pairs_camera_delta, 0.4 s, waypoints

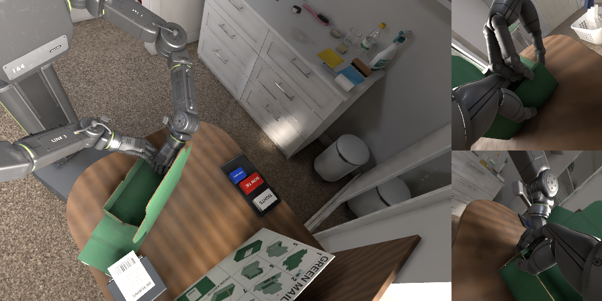R -278 10 880, 13 47 87, 99 -10 -10, 26, tips 15 22 104, 18 57 104, 3 63 100, -11 55 102, -23 57 92. L -239 56 920, -28 55 79, 52 -60 60, 18, tips 12 -25 104, 18 -59 105, 3 -53 105, -10 -53 102, -23 -53 91. Base. Camera 888, 22 -47 -86

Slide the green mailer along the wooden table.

R: position x=+0 y=+0 z=-1 rotation rx=+0.5 ry=-2.0 rz=+0.9 grip=-16 thumb thumb_x=-1 thumb_y=+7 thumb_z=-2 index index_x=+0 index_y=-2 index_z=+0 middle middle_x=+1 middle_y=-5 middle_z=+5 ring ring_x=+0 ring_y=+0 ring_z=+0 little little_x=+0 little_y=-1 little_z=+0 | L: position x=+2 y=+1 z=+1 rotation rx=-0.1 ry=+0.1 rz=+0.0 grip=-5 thumb thumb_x=+0 thumb_y=+1 thumb_z=+0 index index_x=-1 index_y=+4 index_z=+0 middle middle_x=+0 middle_y=+6 middle_z=+0 ring ring_x=+0 ring_y=+8 ring_z=+0 little little_x=+0 little_y=+6 little_z=+0 | base forward=+0 left=+0 turn_left=+0.0
